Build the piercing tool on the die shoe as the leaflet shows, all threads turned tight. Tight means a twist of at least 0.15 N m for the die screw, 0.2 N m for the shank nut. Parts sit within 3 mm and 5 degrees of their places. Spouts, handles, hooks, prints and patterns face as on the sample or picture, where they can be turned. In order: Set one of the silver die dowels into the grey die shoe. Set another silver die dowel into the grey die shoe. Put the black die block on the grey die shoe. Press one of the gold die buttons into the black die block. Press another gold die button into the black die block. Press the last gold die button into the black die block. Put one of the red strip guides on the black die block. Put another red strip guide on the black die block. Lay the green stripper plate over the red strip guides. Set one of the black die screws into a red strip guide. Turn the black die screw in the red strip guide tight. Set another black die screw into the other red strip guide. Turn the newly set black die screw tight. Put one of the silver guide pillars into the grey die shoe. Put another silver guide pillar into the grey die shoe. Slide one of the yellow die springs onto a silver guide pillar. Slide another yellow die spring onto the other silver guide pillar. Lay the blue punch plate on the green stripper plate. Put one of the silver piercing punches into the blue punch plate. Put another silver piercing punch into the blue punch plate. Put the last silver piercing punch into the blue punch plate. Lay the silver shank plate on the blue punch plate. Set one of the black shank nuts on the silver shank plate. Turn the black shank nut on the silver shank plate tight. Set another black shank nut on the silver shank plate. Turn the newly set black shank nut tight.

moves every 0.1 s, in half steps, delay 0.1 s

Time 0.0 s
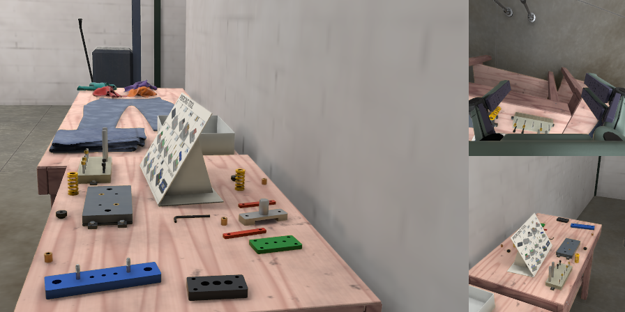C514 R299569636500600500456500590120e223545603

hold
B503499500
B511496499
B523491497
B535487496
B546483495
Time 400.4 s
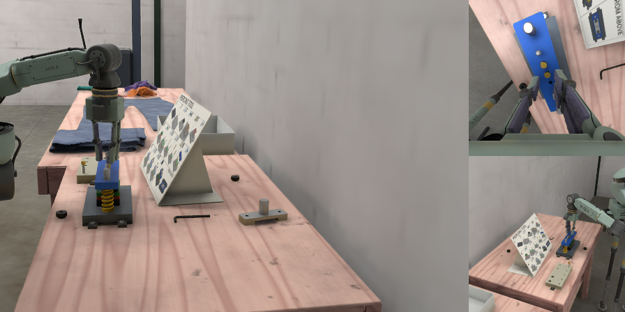C514 R418583577499600503599502486026e333547588

R465486563500490500500e468514490
R457498577498486499500e463514486
R452500588498484499500e454496472
R448504593500484500500e459492471
R449510592500484500500e468506482
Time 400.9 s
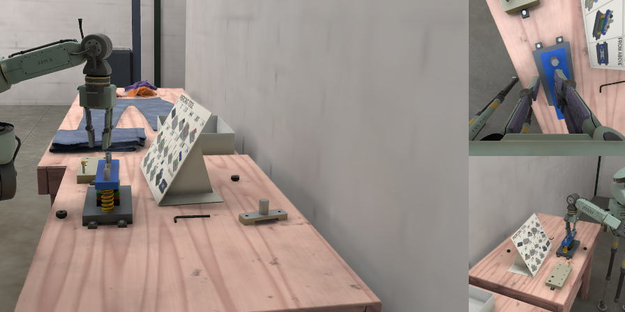C514 R409579594499600501600501496026e325548584

R448520593500482500500e473524493
R449530592500482500500e478526497
R451538590500482500500e481508489
R452544588501484498500e483496486
R455544581501486498500e487506494
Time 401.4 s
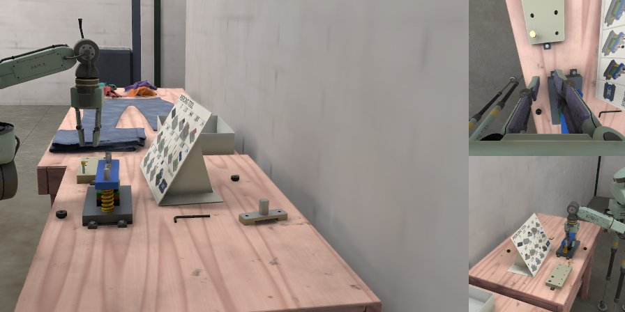C514 R397584615500600500600500509026e318552581

R464540568501490498500e493518503
R474540550502492501500
R485540531502494501500
R494534515
R499524504
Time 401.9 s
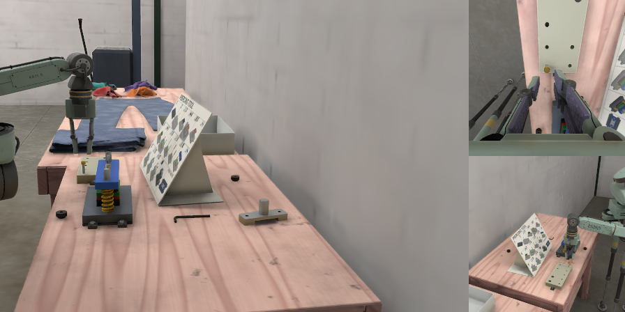C514 R387595633500600499598500520026e316555581

R500514500
hold
R500504500
hold
hold
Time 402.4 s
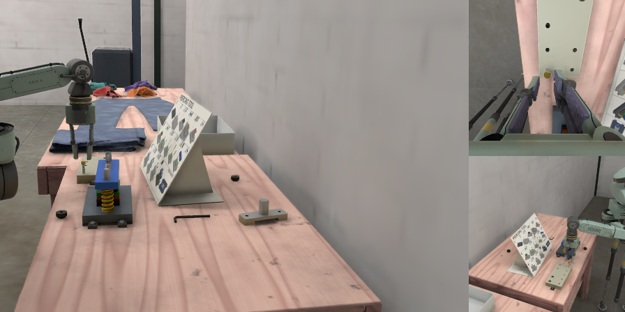C514 R387599633500600500598500520026e316558582

hold
R501508498
R503516500
R502522501
R500520500e497506500
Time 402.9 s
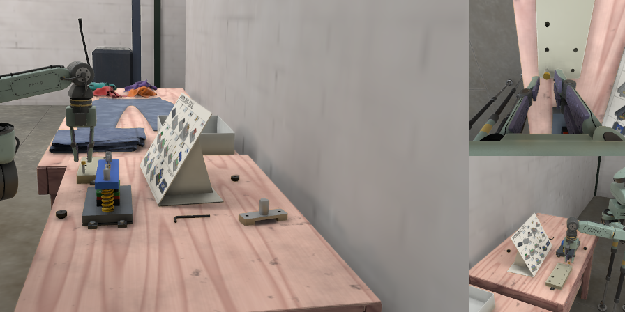C514 R387601633500600500598500520026e316559582

R500512500e497500498
hold
R500500500
R500500500500500500483
hold
hold
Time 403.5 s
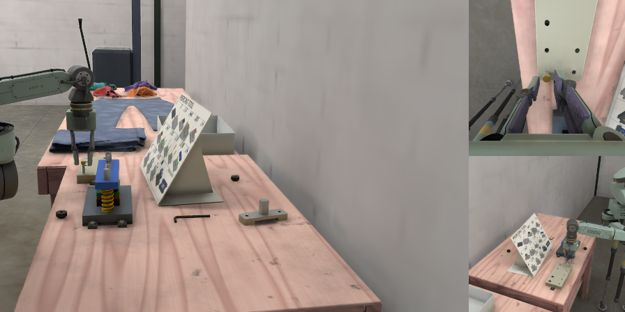C514 R387604633500600500598500520026e315559582

hold
hold
R499500502500500500494
hold
R500500500
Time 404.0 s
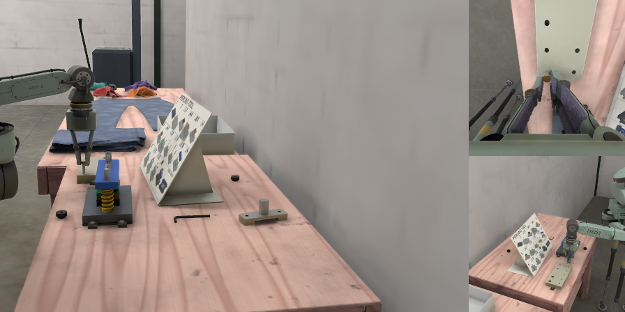C514 R387604634500600500598500520012e315559582

R500498500500500500504
R500492500
R500480500
R501462498
R502450497e506472495
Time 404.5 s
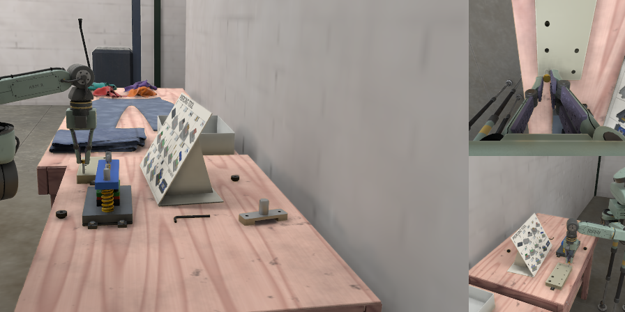C514 R387602634500600500598500520012e316559582

R508448486
R514450473
R522456455
R531458439e504472491
R540454423e506464487
